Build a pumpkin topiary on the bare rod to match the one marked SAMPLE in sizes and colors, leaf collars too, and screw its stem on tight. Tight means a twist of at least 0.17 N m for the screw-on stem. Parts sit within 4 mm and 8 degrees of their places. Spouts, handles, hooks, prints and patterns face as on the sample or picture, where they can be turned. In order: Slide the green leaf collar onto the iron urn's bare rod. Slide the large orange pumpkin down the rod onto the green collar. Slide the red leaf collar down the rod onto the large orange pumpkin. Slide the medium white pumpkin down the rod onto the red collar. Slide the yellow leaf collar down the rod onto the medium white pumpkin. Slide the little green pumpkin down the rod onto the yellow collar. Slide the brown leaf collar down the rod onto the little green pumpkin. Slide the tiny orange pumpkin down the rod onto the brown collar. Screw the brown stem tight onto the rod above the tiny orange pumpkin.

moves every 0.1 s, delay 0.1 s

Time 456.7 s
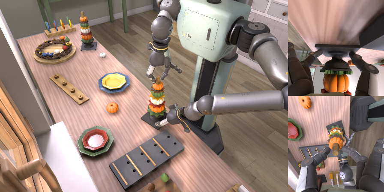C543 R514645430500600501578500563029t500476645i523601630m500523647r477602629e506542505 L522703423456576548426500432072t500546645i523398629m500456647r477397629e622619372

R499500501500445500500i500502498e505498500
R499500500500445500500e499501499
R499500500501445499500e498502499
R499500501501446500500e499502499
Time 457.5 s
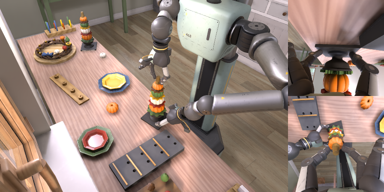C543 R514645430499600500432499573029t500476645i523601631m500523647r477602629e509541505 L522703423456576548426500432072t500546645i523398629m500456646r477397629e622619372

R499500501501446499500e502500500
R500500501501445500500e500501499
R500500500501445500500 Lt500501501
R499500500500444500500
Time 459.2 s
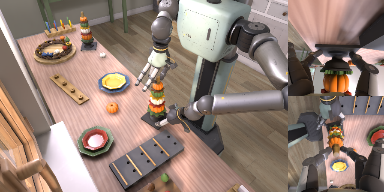C543 R514645430499600500424499435020t500480645i523600631m500518647r477602629e514539505 L522703423456576548426500432072t500546645i523398629m500456646r477397629e622619372

R499499501500511499500t500517493i500499501m500474488r500495504
R499500501500531499500t500526486i500496503m500462476r500494505
R499499501500545500500t500523489i500493505m500465480r500494505
R499499501499550501500i500493505m500467481r500494505
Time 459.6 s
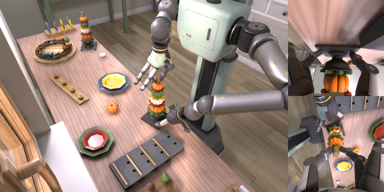C543 R514646430500600500412500453015t500483644i523599633m500515646r477599632e512540505 L522703423456576548426500432072t500546645i523398629m500456646r477397629e622619372

R500499501499550501500t500521490i500493505m500468482r500493505
R500499501499550500500i500493504m500468483r500493505 Lt500501501
R500499501499550500500i500493504r500493504
R500499501499550500500i500493504r500493504
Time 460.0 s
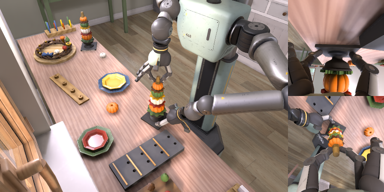C543 R514646430499600500403500525014t500483644i523590639m500515646r477591638e505543504 L522703423456576548426500432072t500546645i523398629m500456646r477397629e622619372

R500499501499550500500t500520491i500493504r500493504
R500499501500550500500i500493504m500469484r500493504
R500499501500543500500r500494503
R500499501499532500500
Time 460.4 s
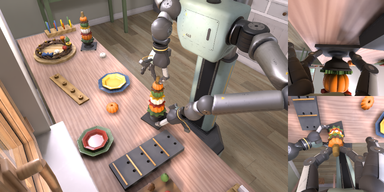C543 R514646430500600500447499585015t500483644i523582644m500515646r477583643e499547503 L522703423455576548427499432072t500545645i523398629m500456646r477397629e622619372

R500499501499520500500
Rm500470484r500497501
hold
Lm500503502
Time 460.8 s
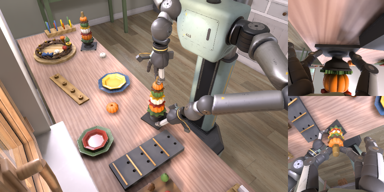C543 R514646430500600500476500597015t500483644i523579645m500515646r477579645e496549502 L522703423455576548427499432072t500545645i523398629m500456646r477397629e622619372

hold
R500499501500512500500
R500499501499534500500e495505497 Lt500502500
R500499500499549500500
R500499500499554500500
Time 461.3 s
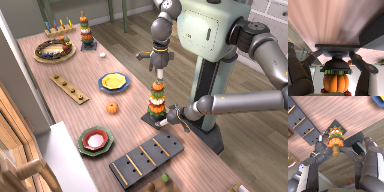C543 R514646430499600500499500600015t500483644i523579645m500515646r477577645e495550502 L522703423456576548426500432072t500545645i523398629m500456647r477397629e622619372

R500499500499547500500 Lm500503501
R500499500499534500500 Lm500503501
R500499500499520500500
R500499500500508500500
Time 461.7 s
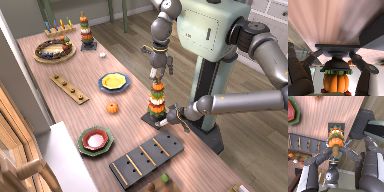C543 R514646430500600500562500579015t500483644i523579645m500515646r477577645e491555500 L522703423456576548426500432072t500546645i523398629m500456647r477397629e622619372

hold
hold
R500499500499515500500
R500499500499531500500e497504499 Lt500501501
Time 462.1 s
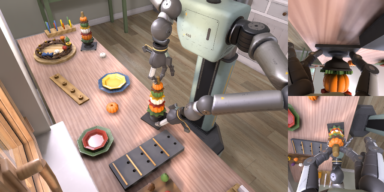C543 R514646430500600501567500574015t500483644i523579645m500515646r477577645e491555500 L522703423456576548426500432072t500546645i523398629m500456647r477397629e622619372

R500499500499536500500e502498500
R500499500499536500500
R500499500499530500500
R500499500500523500500
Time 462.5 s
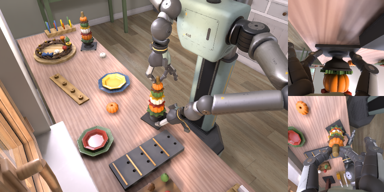C543 R514646430500600500594500533014t500483644i523579645m500515646r477577645e490556500 L522703423455576548426500432072t500546645i523398629m500456647r477397629e622619372

R500499500500513500500 Lm500502501
hold
hold
R500499500499522500500e505494502
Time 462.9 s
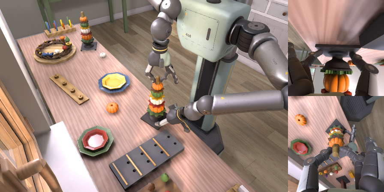C543 R514646430500600500599500512014t500483644i523579645m500515646r477577645e489558499 L522703423455576548426499432072t500546645i523398629m500456646r477397629e622619372

R500499500499542500500e506493503
R500499501499540500500e505494502
R500499500500526500500 Lt500500501
R500499500500514500500 Lt500499500m500501501
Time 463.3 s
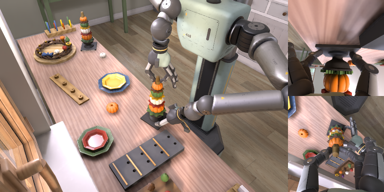C543 R514646430500600500595500469014t500483644i523579645m500515646r477577645e490556500 L522703423455576548426499432072t500546645i523398629m500457646r477397629e622619372

Rt500520491m500471485
hold
Lm500501502
R500499501500502500500
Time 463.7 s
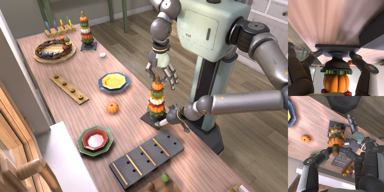C543 R514646430500600500591500458014t500483644i523579645m500515646r477577645e490556500 L522703423455576548426499432072t500546645i523398629m500456646r477397629e622619372

R500499501499511500500
R500499501499520500500
R500499501500523500500e503497500
R500499500500521500500
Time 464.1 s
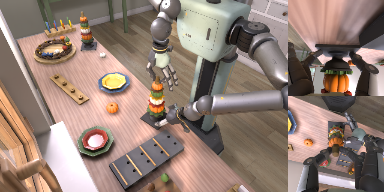C543 R514646430500600500581500441014t500483644i523579645m500515646r477577645e489557500 L522703423456576548426500433072t500546645i523398629m500456647r477397629e622619372

R501499500500513500500e504497500 Lm500500501
hold
hold
Rt500519492m500472486
